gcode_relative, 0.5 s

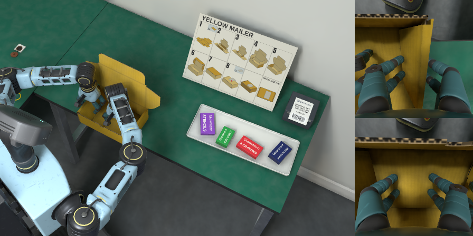R 466 121 17, 0 1 -100, -35 94 1, 60, tips 19 -39 130, 19 37 131, -19 38 131, -19 -39 130. L 429 250 34, 0 0 -100, -32 95 0, 34, tips 18 23 130, 19 -27 131, -19 -26 131, -19 22 130. Base. Camera -66 -714 1692, 37 35 -86, 74 -68 4

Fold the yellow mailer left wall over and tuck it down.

T1 G91 G1 X0.0 Y0.0 Z0.0 A0.0 B0.0 C0.0 S66.8
T2 G91 G1 X-2.1 Y6.8 Z-0.5 A0.0 B0.0 C0.0 S5.2
T2 M100 (thumb) 0.0 -10.0 -2.6
T2 M100 (index) 0.0 12.5 -3.5
T2 M100 (middle) 0.0 12.8 -3.4
T2 M100 (ring) 0.0 -12.3 -3.4
